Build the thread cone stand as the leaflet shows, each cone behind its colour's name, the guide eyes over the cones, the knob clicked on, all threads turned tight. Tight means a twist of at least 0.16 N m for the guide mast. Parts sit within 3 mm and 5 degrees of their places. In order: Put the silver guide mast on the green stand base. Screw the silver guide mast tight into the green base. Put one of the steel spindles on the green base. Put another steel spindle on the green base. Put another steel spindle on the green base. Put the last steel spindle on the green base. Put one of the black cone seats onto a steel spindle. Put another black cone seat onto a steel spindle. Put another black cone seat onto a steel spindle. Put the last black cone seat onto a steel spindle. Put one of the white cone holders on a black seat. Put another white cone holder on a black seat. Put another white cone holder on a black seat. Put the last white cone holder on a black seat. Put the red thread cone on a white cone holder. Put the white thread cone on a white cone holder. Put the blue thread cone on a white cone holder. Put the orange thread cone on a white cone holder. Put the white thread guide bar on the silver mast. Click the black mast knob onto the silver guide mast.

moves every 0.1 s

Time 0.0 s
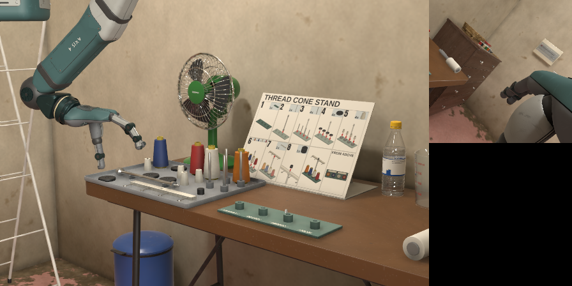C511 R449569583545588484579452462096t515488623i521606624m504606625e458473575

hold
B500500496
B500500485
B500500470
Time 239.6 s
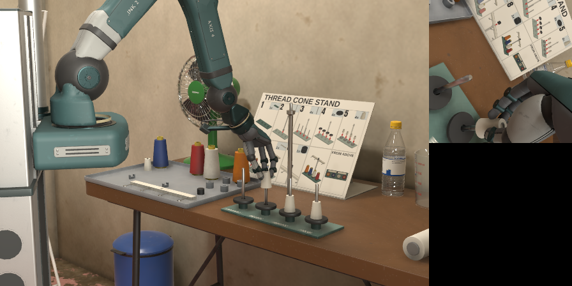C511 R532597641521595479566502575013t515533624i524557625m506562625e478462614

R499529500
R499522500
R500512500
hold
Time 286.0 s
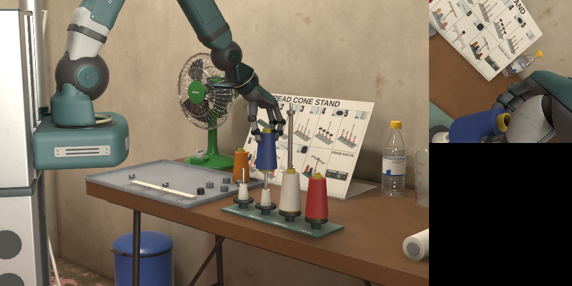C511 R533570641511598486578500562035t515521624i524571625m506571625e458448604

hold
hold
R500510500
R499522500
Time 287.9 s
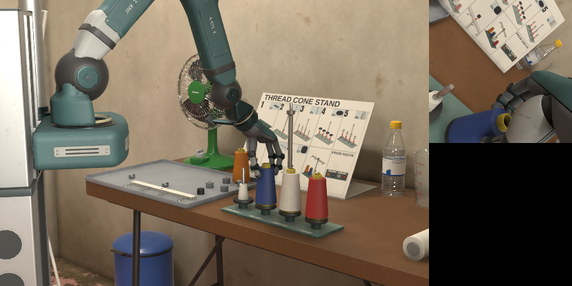C511 R533593641511598486578500562037t515520624i524571625m506571626e476459612

Rt500496500i500505500m500505500
Rt500494500i500507500m500508500
Rt500497500i500505500m500505500
hold
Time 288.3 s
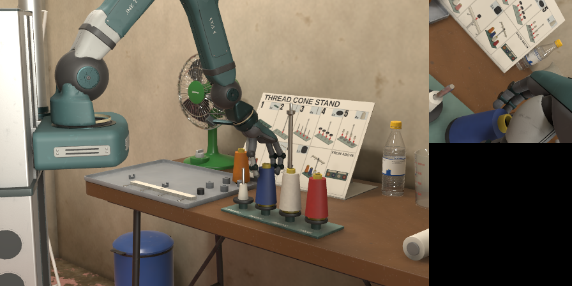C511 R533593641511598486578500562050t515514624i524578625m506579626e476459612

R500498500
R500487501
R500474505
R497468517501498501500
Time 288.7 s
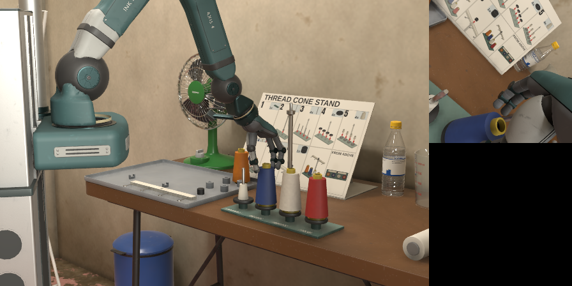C511 R533588642511598487578500562050t515514624i524579625m506579626e472456610

R495472531501495501500
R494484543502494502500
R493495550502493502500
R492502552502493502500
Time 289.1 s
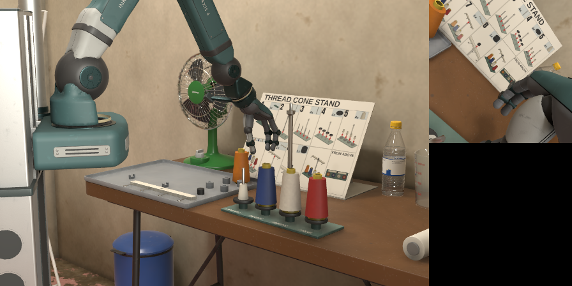C511 R531580657510599490573500569050t515514624i524579625m506579626e466454614

R492504553503494502500
R491504553503494502500
R491504553503494502500
R491504553503495502500
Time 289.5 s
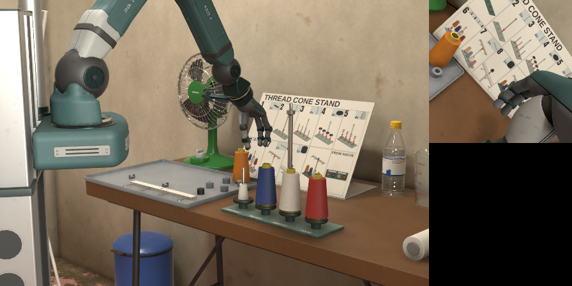C511 R528582679508599493566500575050t515514624i524579625m506579626e467459623

R491504553503496503500
R491504553502496503500
R491504553502496502500
R491504553502496502500
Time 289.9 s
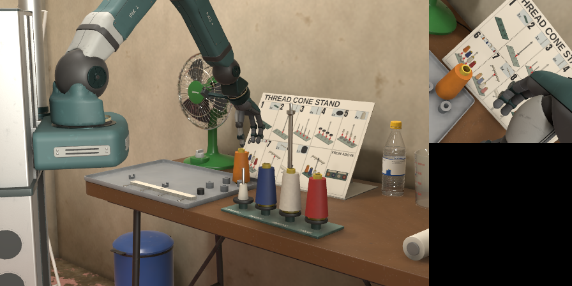C511 R525583701504600496562500579050t515514624i524579625m506579626e468465633

R491503552502496502500
R491503552502497502500
R492505549503498502500
R494511536
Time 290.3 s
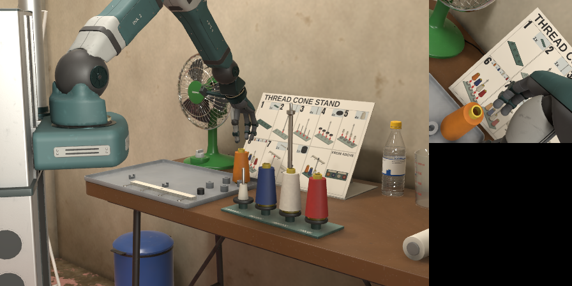C511 R522585722501600499558501581050t515514624i524579625m506579626e469474644

R496515521501499501500
R498511509
hold
hold
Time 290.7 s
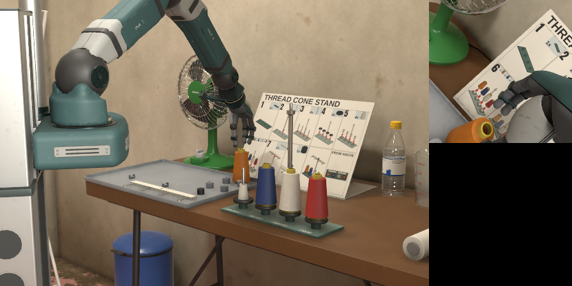C511 R521589728500600499557501582050t515514624i524579625m506579626e469479647

hold
R500512499t500498500i500503500m500502500
R500524499
R501528499i500502500
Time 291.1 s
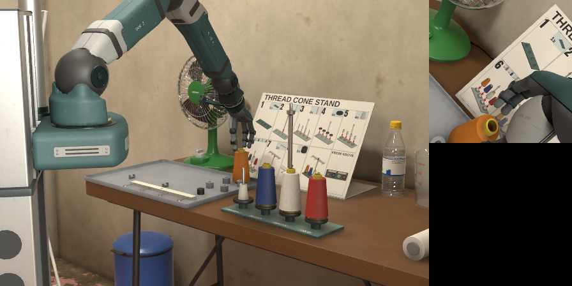C511 R521594727500600499557501582053t515513624i524581625m506580626e470482649

R501522500
R500513499
hold
hold
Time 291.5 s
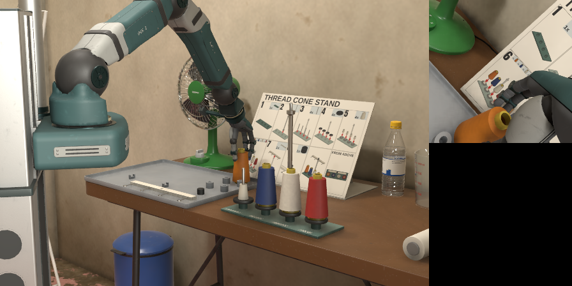C511 R521600727500600500557501582054t515513624i524581625m506581626e472485651

hold
Rt500506500i500495500m500494500
hold
Ri500495500m500494500
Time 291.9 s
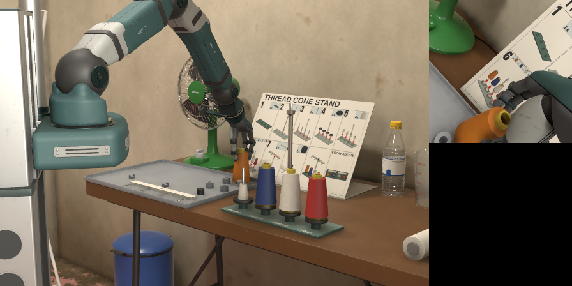C511 R521600727500600500557500582044t515517624i524577625m506576626e472485651

Rt500504500i500495500m500494500
Rt500504500i500495500m500494500
R500500500t500504500i500495500m500494500
Rt500499500i500495500m500500499
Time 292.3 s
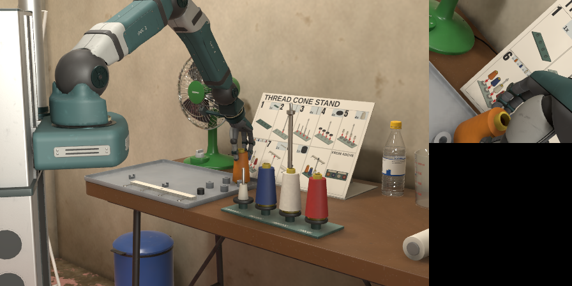C511 R521600727500600500557500582037t515519625i524571626m506571626e472485651

Ri500495500
Rt500504500i500499500m500496499
Rt501511498i499498499m500494499
hold
